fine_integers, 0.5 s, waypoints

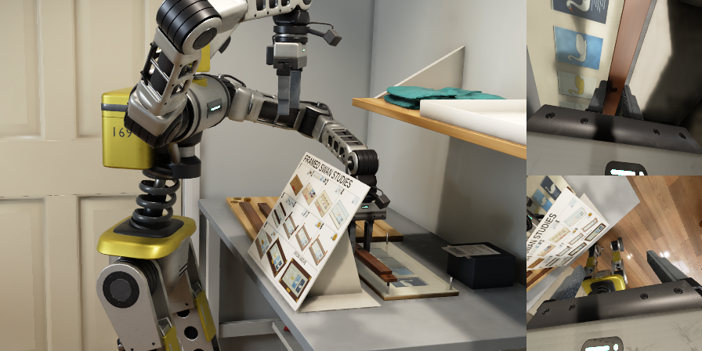R 303 -157 435, 0 0 -100, 0 -100 0, 110. L 430 172 63, 0 0 -100, -90 -43 0, 27. Base. Camera 556 -1630 600, -20 96 -20, 98 20 3
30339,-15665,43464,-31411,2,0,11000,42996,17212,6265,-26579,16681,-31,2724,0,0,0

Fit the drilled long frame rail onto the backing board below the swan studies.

30295,-15626,43445,-31407,11,3,11000,42800,17171,3665,-26664,16720,-164,1785,-49,-13,-10
